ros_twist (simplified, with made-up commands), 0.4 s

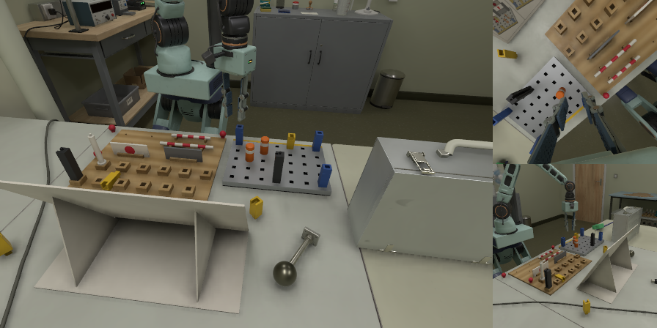R 307 335 183, -1 0 -100, -33 -94 0, 34. Base. Camera 961 534 533, -76 -18 -63, -26 97 3

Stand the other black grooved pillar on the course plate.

twist: {linear: {x: 0.123, y: -0.207, z: 0.000}, angular: {x: 0.02, y: -0.02, z: -0.65}}
gripper: {position: 0.045}
cmd_vel: {linear: {x: 0.000, y: 0.000}, angular: {z: 0.000}}
